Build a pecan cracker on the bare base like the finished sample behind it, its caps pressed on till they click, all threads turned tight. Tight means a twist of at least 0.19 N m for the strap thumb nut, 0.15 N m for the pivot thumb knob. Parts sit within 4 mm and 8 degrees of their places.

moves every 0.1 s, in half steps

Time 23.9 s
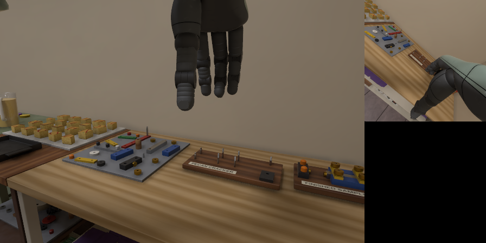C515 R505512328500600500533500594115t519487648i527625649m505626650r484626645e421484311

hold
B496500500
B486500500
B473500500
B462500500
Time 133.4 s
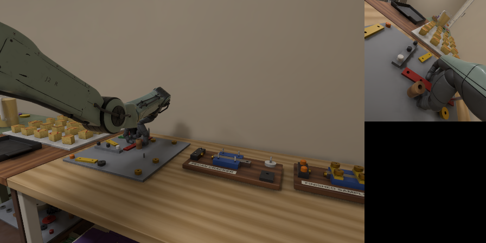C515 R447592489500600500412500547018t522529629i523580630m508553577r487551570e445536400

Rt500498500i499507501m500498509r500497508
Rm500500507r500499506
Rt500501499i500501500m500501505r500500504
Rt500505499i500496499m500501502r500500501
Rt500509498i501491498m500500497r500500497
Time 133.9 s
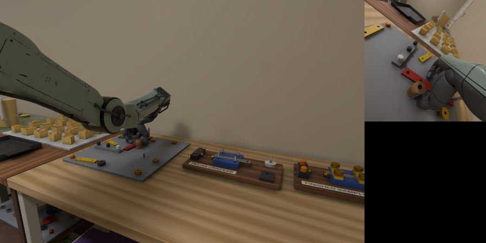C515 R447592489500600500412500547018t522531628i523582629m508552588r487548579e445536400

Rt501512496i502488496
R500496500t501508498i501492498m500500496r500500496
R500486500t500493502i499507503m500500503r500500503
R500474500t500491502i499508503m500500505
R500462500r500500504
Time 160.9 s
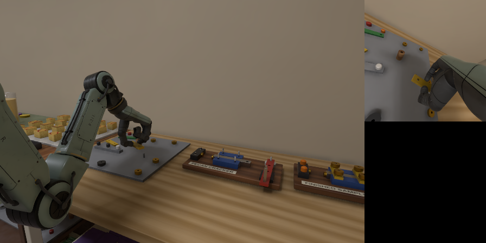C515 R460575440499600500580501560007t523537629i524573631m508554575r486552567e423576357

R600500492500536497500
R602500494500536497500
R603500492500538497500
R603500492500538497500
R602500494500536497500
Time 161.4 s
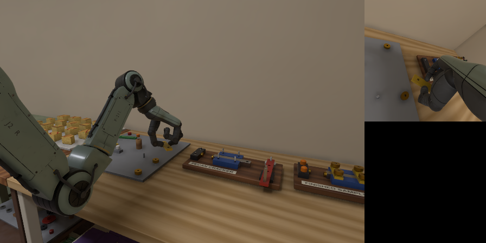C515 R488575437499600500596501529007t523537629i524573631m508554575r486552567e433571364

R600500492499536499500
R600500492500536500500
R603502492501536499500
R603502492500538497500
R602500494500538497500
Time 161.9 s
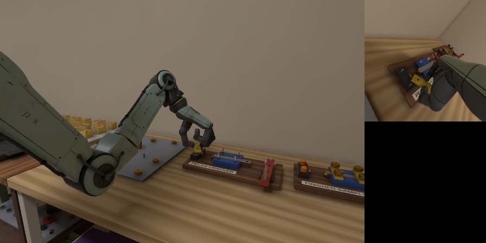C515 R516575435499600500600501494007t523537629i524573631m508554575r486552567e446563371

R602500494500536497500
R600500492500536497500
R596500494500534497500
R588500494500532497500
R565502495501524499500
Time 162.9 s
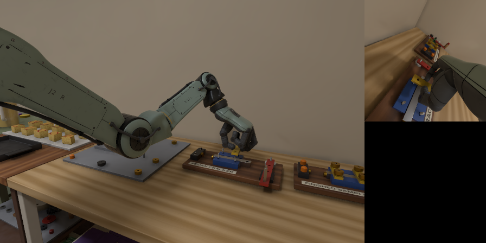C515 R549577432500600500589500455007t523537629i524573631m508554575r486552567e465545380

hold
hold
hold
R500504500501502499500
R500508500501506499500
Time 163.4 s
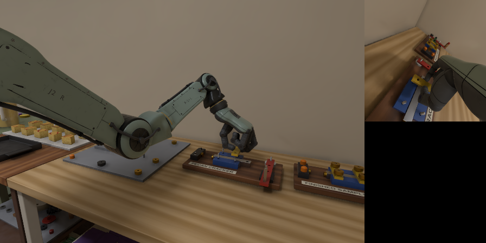C515 R549577432500600500589500454007t523537629i524573631m508554575r486552567e465545380

R500510500501506499500
R500510500501504499500
R499508499
R499504499
R500502500
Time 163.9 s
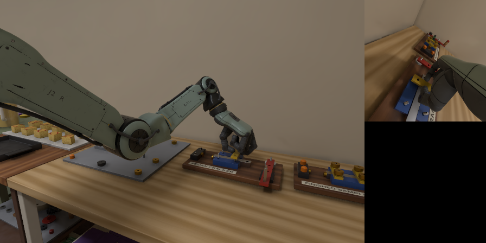C515 R549580432501600501587500451007t523537629i524573631m508554575r486552567e465546380

hold
hold
hold
R500504500
R500512500
R499516499
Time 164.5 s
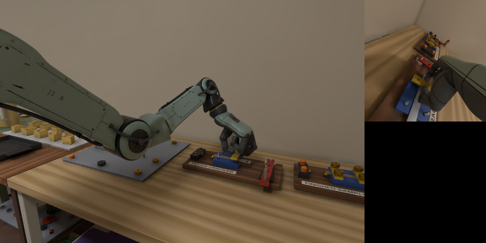C515 R549581432501600501587500451007t523537629i524573631m508554575r486552567e465546380

R500516500
R500512500
R500508500
hold
hold
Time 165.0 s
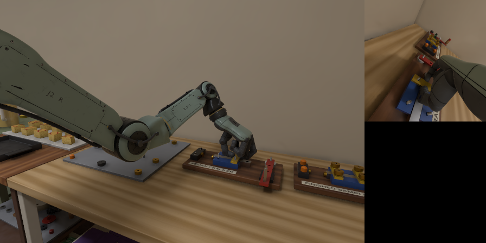C515 R549584432501600501587500451007t523537629i524573631m508554575r486552567e464547379

Rt501507497i501492496
Rt500502499i500497499
Rt500499500i500501500
hold
Rt500499500i500501500
Rt500498500i500501500
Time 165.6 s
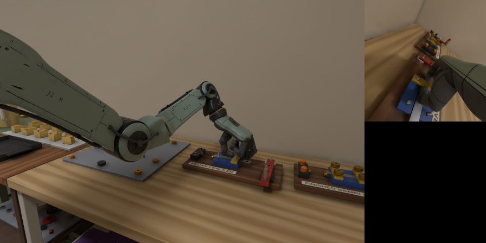C515 R549584432501600501587500451009t522536628i524574631m508554575r486552567e464547379

Rt500496501i500503500
Rt500495500i499505500
Rt500498500i499505500m500499503r500499503
Rt500501500m500498508r500498506
Rm500498509r500499506
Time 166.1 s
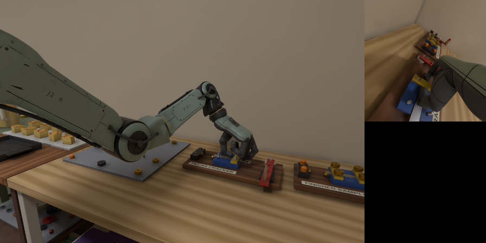C515 R549584432501600501587500451015t522532629i523580631m508552581r486550571e464547379

Rm500500507r500499507
Rm500501506r500499506
Rr500498505
hold
R500498500m500500501
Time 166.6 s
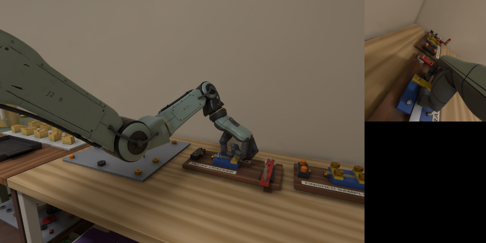C515 R549584432501600501587500451014t522533629i523580631m508552589r487548579e464547379

R499490499
R499480499
R500472500
R501470501
R500476500
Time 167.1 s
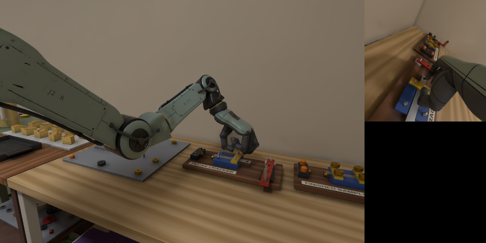C515 R549578432501600501587500451014t522533629i523580631m508552589r487548579e465546380

R500484500
R500492500
hold
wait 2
Rt500499501i500501502
Rt501492510i498510512
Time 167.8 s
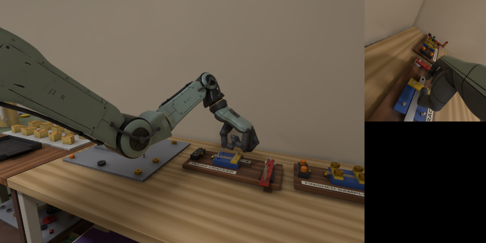C515 R549577432501600501587500451016t522532630i523581633m508552589r487548579e465545380

Rt501479518i497527518
Rt501463517i497535514
Rt497467508i499528504
Rt497479500i500513499
Rt497491498i500507498
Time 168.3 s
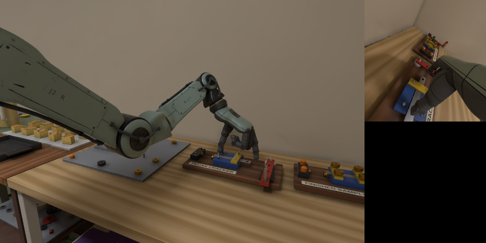C515 R549577432501600501587500451078t521490648i519621649m508552589r487548579e465545380

Rt498495499i500504499
hold
Rt500499500
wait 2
R500492500t500501501i500493502
R496486502t500504501i500490502
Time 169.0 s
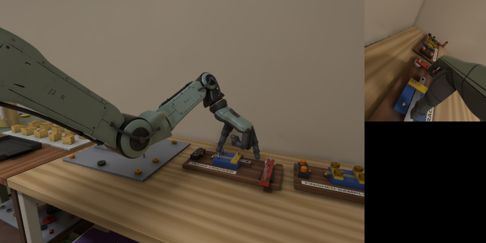C515 R549576432501600501587500451082t519487648i519623649m508552589r487548579e465545380

R482480505500496500500t500508501i500488501
R466476510500490500500t500510501i500489500
R441482516500484500500t500510501i500490500
R419490523499478501500t500507500i500490500
R405496529499474501500t500504499i500490500
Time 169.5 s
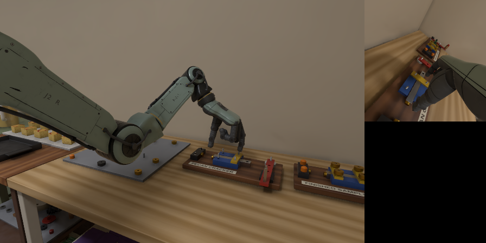C515 R539571435501600502592500460060t520500651i519606650m508552589r487548579e458550380

R401500530500474500500t500503498i500490500
R399502529500474500500t500506499i500490500
R399502529500474503500t500509500i500489500
R399502529500474503500t500510500i501489500
R401502530499474501500t500511500i501489500
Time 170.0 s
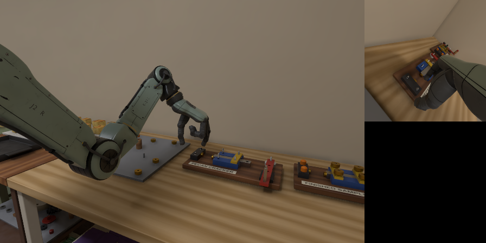C515 R509571444501600502599500486040t520511649i520587650m508552589r487548579e443560378

R399500529499472501500t499511500i500494500
R399500529499472501500t500511500i500496500
R401500530499474501500t500511500
R401500530500474503500t500511500
R401500530500474503500t500501499i500496499
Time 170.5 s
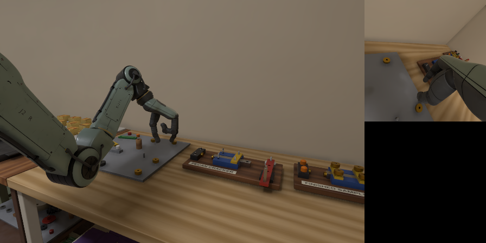C515 R484571452501600501600499509021t519527649i520580650m508552589r487548579e430564377

R401502530499474501500t500505499i501491498m500500498r500501498
R401500530500474500500t500502500i500501500m500500501r500500501
R400500528500472500500t500503501i499504501r500500501
R400500528500472503500t500501500i500501500m500500501
R402500529500474503500t500502500i500501500
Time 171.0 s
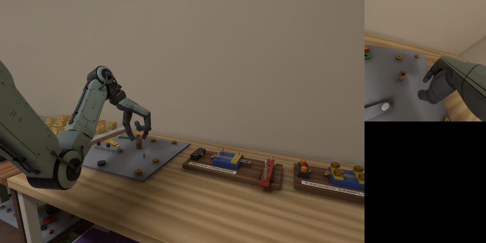C515 R456571460501600500594499535015t520532649i520579650m508552590r487548580e419566377

R408502529500476500500t500501500
R415504527500478500500
R436510519499482501500
R459518511500488503500
R482524505
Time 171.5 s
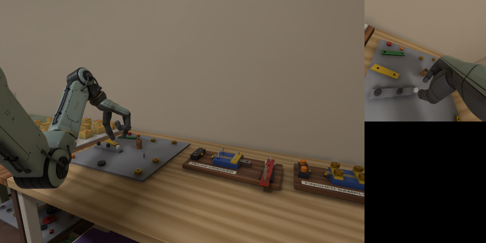C515 R433573467500600500584500554014t520533649i521579650m508552589r487548580e411566377

R496524502500498500500
R500520500
R500514500
R500508500
hold
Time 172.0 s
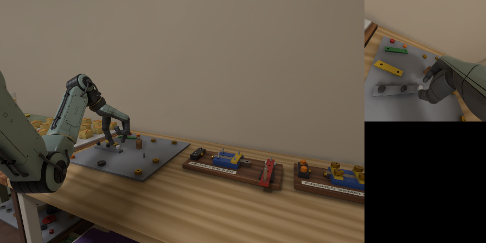C515 R432578467500600500584500554014t520533649i521579650m508552589r487548580e411567375

hold
hold
R501506499
R501514499
R500518500
R500516500
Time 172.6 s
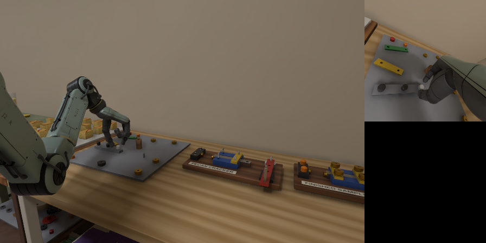C515 R432581467500600500584500554014t520533649i521579650m508552589r487548580e411568374

R500514500
R500510500
hold
hold
hold
Rt500504500i500498500
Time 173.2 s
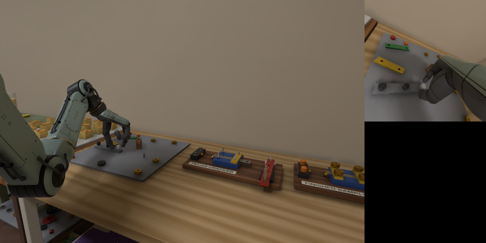C515 R432583467500600500584500554014t520533649i521579650m508552589r487548580e411569373

Rt500505500i500496500
Rt500505500
Rt500505500i501496500
Rt500504500i501496500
Rt499504500i500496500
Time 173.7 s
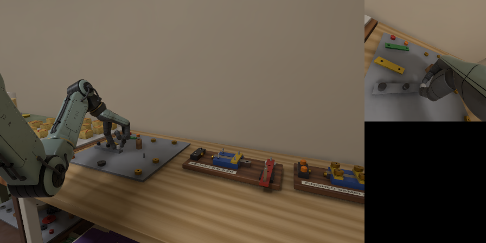C515 R432583467500600500584500554004t520540649i522573650m508552589r487548580e411569373

Rt499500500i499500500
Rt500505499i500496499r500500499
Rt501509497i501491497m500500496r500500496
Rt502513496i502488496
Rm500500496r500500496
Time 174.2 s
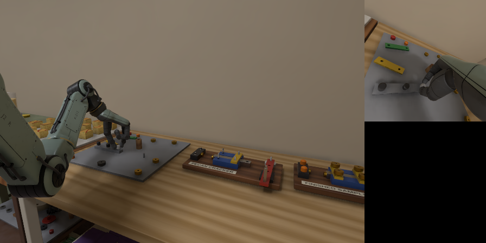C515 R432583467500600500584500554001t519542648i521572650m508552586r487548576e411569373

Ri502488496m500500496r500500497
Rm500500496r500500497
Rm500500496r500501497
hold
R500496500t502512496m500500496r500501497
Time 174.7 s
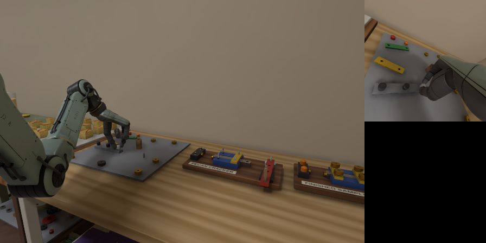C515 R432583467500600500584500554001t519542648i521571650m508553580r487549571e411569373

R500484500
R501470499m500501497r500501497
R504458498500502500500
R518454492500504500500
R540460483500508500500m500501499r500501499
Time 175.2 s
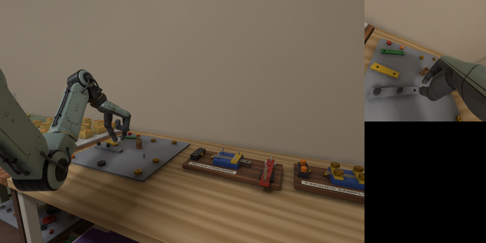C515 R435573466500600500585500552002t520542648i521571650m509554577r486551568e412567376

R567474472499514501500
R587488466499520501500
R598498460500522500500
R602500458500522500500
R600500457499522499500
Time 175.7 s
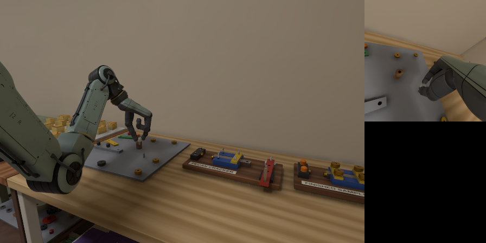C515 R460571455499600500594501535002t520542648i521571650m509554576r486551567e421567375

R600500457499524499500
R600502457500524497500
R602500458500522497500
R602500458499522499500
R602500458500522500500
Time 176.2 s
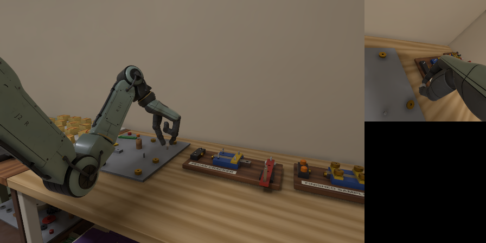C515 R488571443499600500599501514002t520542648i521571650m509554576r486551567e432567372

R602500458500524500500
R600498457500524497500
R599498458500522497500
R602500458499522499500
R602500458499522499500
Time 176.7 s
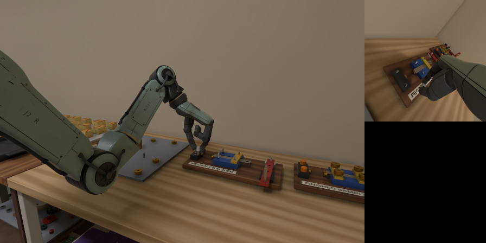C515 R517571431499600500600501492002t520542648i521571650m509554576r486551567e446563371

R602500458500522497500
R602498458501522499500
R600498457501524499500
R600498460500524497500
R600500460499522499500
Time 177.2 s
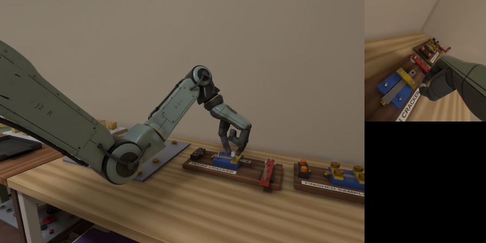C515 R545571419499600500596501470002t520542648i521571650m509554576r486551567e460556370

R598500460499522499500
R596500461500522497500
R584500466501518499500
R560500474501512499500
R535502486500508497500
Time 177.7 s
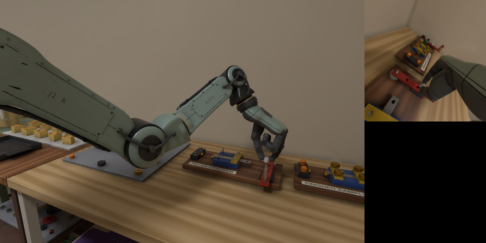C515 R567571409499600500589501455002t520542648i521571650m509554576r486551567e475546370

R514508497
R503510503
R499508501
R499506501
hold
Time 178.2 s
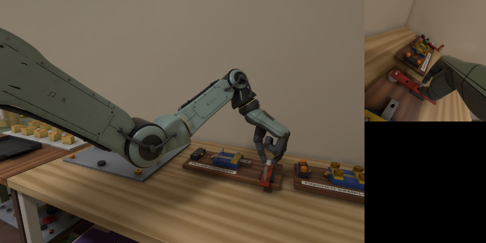C515 R568574409500600500589500454002t520542648i521571650m509554576r486551567e475546369

hold
hold
R500504500
R500508500
R499510499
R499510499
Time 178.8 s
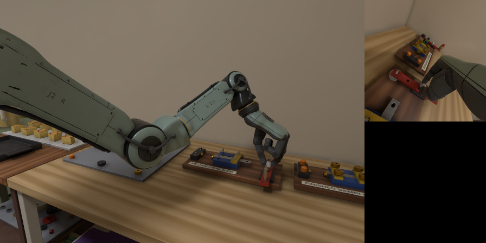C515 R568575409500600500589500454002t520542648i521571650m509554576r486551567e475546369

R500508500
R500506500
hold
hold
hold
R500504500
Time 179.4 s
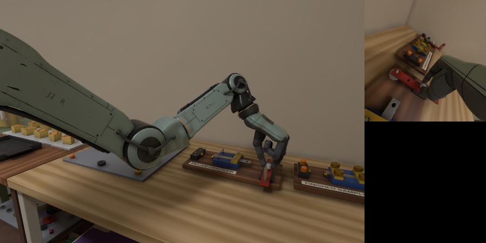C515 R568576409500600500589500454002t520542648i521571650m509554576r486551567e474547369

R500508500
R500510500
R500508500
R500506500
R500504500
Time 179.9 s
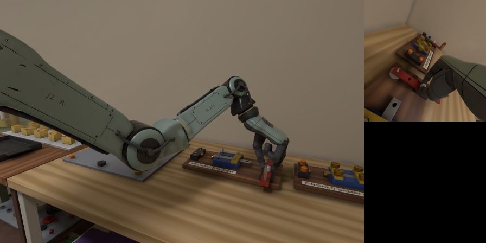C515 R568579409500600500589500454002t520542648i521571650m509554576r486551567e474547369

hold
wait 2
Rt501506498i501494498
Rt500499500i500499500
Ri500501500
hold
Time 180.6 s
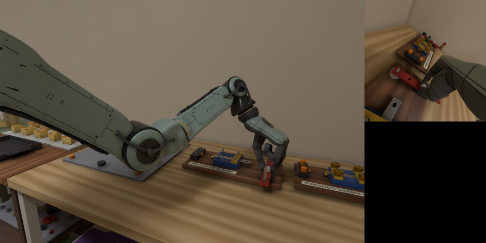C515 R568579409500600500589500454004t519540648i521573650m509554576r486551567e474547369

Rt501500500i500501500
Rt500499500i500501500
Rt500496500i499504500
hold
Rt500497500i500502500m500500502r500499502
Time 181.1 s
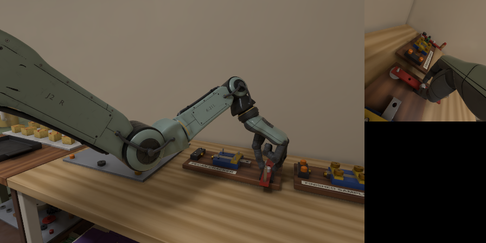C515 R568579409500600500589500454009t519537648i521577650m509554576r486551567e474547369

Rt500498500m500498505r500499506
Rm499498509r500497508
Rt500499500i499501500m500499504r500498508
Rm500500503r500499506
Rm500500503
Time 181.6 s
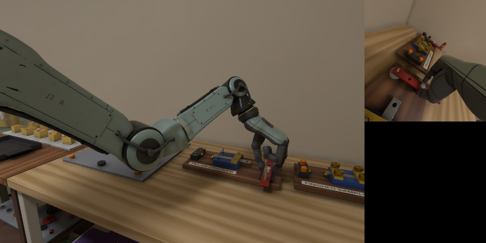C515 R568579409500600500589500454011t519535648i520578650m508552583r487548578e474547369

Rr500500502
R500496500t500496500i499503500m500500503
R500490500t500492500i499507500m500500503
R499480501t500492500i499507500
R497474500m500500502
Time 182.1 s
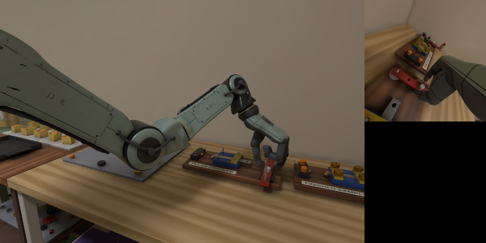C515 R568577409500600500589500454021t519528648i520584650m508552588r487548580e474547369

R487476502500498500500
R470486505500492500500
R444494510500484500500
R417498513500478500500
R400500516500474500500
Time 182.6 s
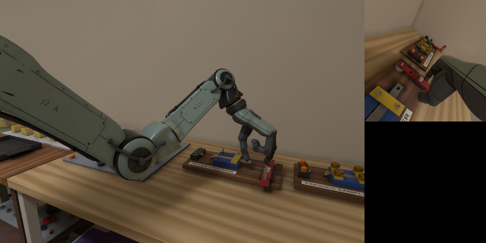C515 R556573411500600500594500465024t519527648i519586650m508552589r487548580e467554367

R393500518500472500500
R390502521499472501500
R390502521499472501500
R390502518500470503500
R390500518500470503500
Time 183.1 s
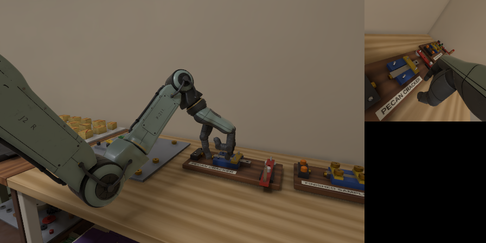C515 R526573417501600500600499491024t519527648i519586650m508552589r487548580e449567362

R392500519499472501500
R390502521499472501500
R390502521500470503500
R392500519500470503500
R390500518500470503500
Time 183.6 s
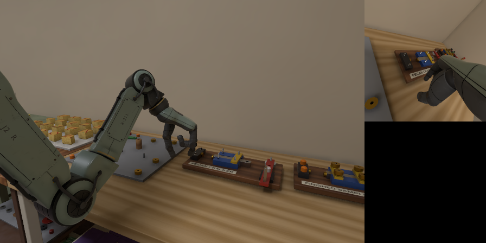C515 R496573422501600500598498519024t519527648i519586650m508552589r487548580e434574357

R389502519500470503500
R390502521499470501500
R390500521499472501500
R390500521499472504500
R390502521499470504500
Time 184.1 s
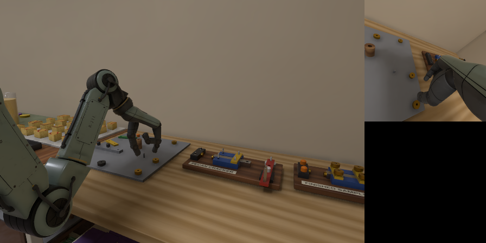C515 R466573428501600500590499545024t519527648i519586650m508552589r487548580e423577353

R390502521500470503500
R389500519500470503500
R392502519500470503500
R395504519500472503500
R410508517500476503500
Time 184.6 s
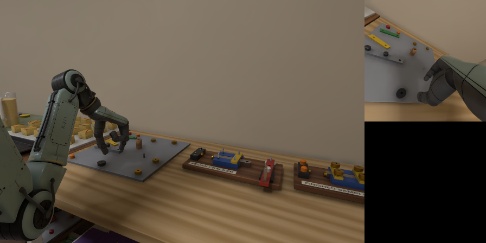C515 R436573433501600500574500567024t519527648i519586650m508552589r487548580e414579350

R434518512500482503500
R461528507500488503500
R482532505
R494530503
R500522500500500500500
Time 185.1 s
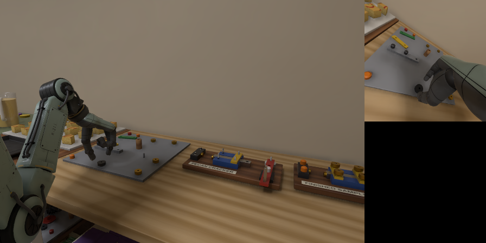C515 R426580435500600500567500574024t519527648i519586650m508552589r487548580e412580346

R501514499
hold
hold
hold
R500506500
R500512500
